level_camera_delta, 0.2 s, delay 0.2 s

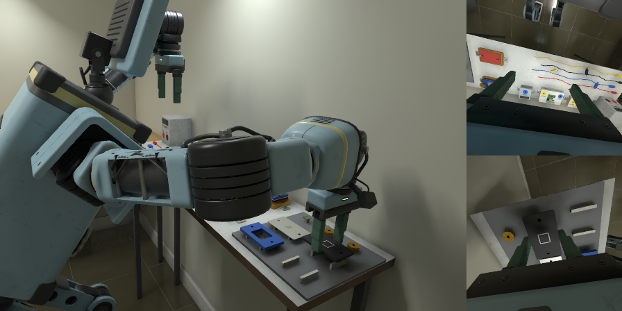R 218 355 588, 0 100 0, -84 0 -54, 56. L -190 119 980, 0 100 0, -54 0 84, 110. Base. Camera 402, 2 29 96, 100 -5 0

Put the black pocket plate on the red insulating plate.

R446481555500500500495 L500500500 B500500500
